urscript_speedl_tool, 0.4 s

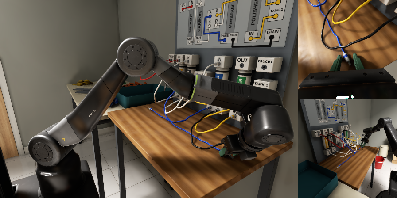R 277 355 513, -7 77 64, 99 0 11, 37. Base. Camera 1171, 0 29 96, 100 1 0

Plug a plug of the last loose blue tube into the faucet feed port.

speedl(in_tool([-0.001, 0.000, -0.001, 0.00, 0.00, 0.00]), a=5)
rq_move(237)
set_base([0.000, 0.000, 0.000])
